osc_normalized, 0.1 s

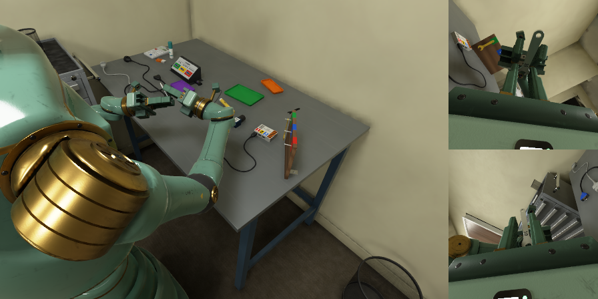R 443 185 229, -23 96 15, 58 26 -77, 22. L 423 164 205, 62 -75 21, -58 -27 77, 19. Base. Camera 46 -457 660, 52 50 -69, 70 -71 1

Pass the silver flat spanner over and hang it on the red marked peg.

[0.021, -0.017, 0.010, 0.000, 0.000, 0.000, 0.27, -0.005, -0.009, -0.014, 0.018, 0.005, 0.000, 1.00, 0.000, 0.000, 0.000]
